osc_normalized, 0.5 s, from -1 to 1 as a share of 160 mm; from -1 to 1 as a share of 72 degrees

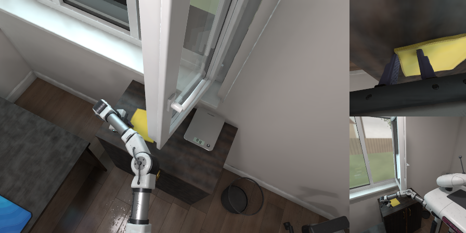R 757 328 798, 11 -51 -85, 98 19 1, 34. Camera 404 -5 1987, 41 12 -91, 43 -90 8

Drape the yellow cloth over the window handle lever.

[0.004, 0.003, -0.002, -0.001, -0.001, -0.005, 1.00]
